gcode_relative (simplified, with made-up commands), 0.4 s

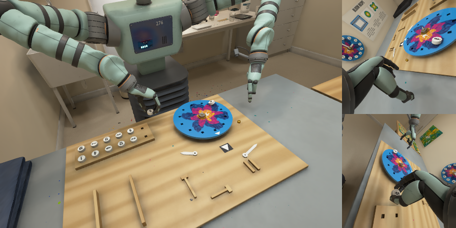R 387 -136 90, 0 0 -100, 51 86 0, 17, tips 13 24 104, 18 52 105, 3 54 105. L 479 236 80, 0 0 -100, -77 64 0, 48, tips 13 2 103, 12 -80 105, 5 -37 62. Base. Camera 914 -239 480, -74 25 -62, 40 91 -10

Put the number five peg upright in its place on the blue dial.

T1 G91 G1 X-2.2 Y103.2 Z-4.6 A0.0 B0.0 C0.0 S1.5
T1 M100 (thumb) 0.8 5.4 -1.6
T1 M100 (index) -0.3 -2.6 -1.1
T1 M100 (middle) -0.3 -1.4 -0.4
T2 G91 G1 X0.4 Y0.6 Z-0.4 A0.0 B0.0 C0.0 S47.8
